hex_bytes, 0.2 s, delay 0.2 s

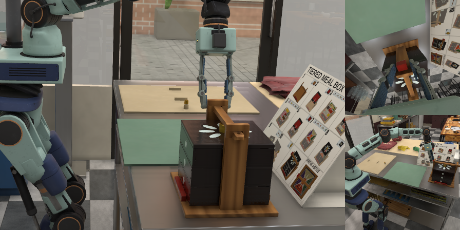R 129 372 1424, 4 95 -32, 99 0 13, 48. Base. Camera 578, 1 28 96, 100 -5 0

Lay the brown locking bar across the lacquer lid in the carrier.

8EB8117197888406A0C46800800800
